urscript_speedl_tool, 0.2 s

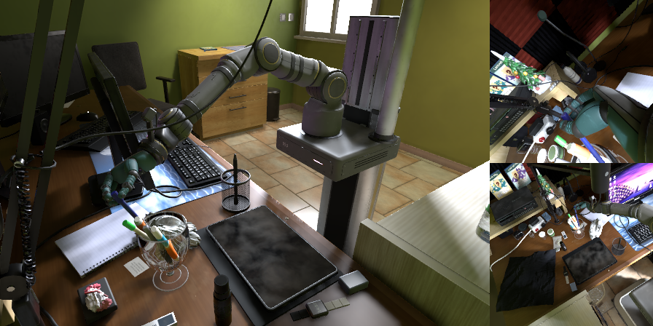R -235 307 455, 14 17 -98, -90 42 -6, 9, tips 13 28 104, 18 49 105, 4 50 105. Camera 519, 0 46 89, 100 0 0

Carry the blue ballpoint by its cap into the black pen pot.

speedl(in_tool([0.164, -0.058, -0.038, -0.05, 0.09, -0.37]), a=5)
rq_move(255)
set_thumb([0.000, 0.000, 0.000])
set_index([0.000, 0.000, 0.000])
set_middle([0.000, 0.000, 0.000])
